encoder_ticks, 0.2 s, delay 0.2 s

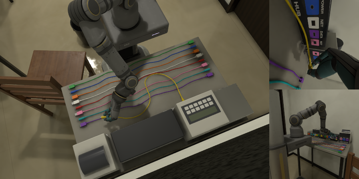R joints 56 55 41 114 44 -65 -97, 473 -264 60, -15 -70 -69, 95 -30 10, 2, tips 11 29 104, 13 49 105, 5 38 53. Torso joints 576. Base. Camera 732 -175 974, -34 9 -94, 37 93 -5
2685,2672,2518,3346,2547,1308,943,2,11,29,104,13,49,105,5,38,53,576,0,0,2048

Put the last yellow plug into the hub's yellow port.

2801,2578,2521,3448,2336,1493,947,0,13,36,103,14,42,103,5,37,53,576,0,0,2048
